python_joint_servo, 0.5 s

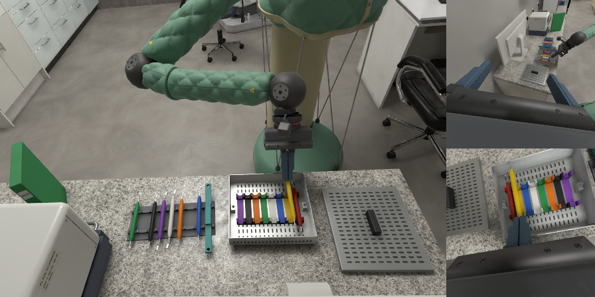R joints -1 60 -13 135 28 -84 -119, 595 -417 68, 54 -17 -82, -30 -95 0, 0. L joints 54 26 -23 102 96 -79 132, 810 67 444, 10 -92 -37, -95 2 -31, 110. Torso joints 695. Base. Camera 955 -644 643, -65 13 -75, 28 96 -8
right.servo_j([-0.014, 1.042, -0.230, 2.353, 0.493, -1.474, -2.085])
right.gripper.move(0.000)
left.servo_j([0.936, 0.455, -0.406, 1.780, 1.669, -1.381, 2.297])
left.gripper.move(0.110)
torso.move(0.695)
base.move(0.000, 0.000, 0.000)

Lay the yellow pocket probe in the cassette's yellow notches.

right.servo_j([-0.024, 1.036, -0.248, 2.339, 0.466, -1.456, -2.085])
left.servo_j([0.936, 0.455, -0.406, 1.779, 1.669, -1.381, 2.296])
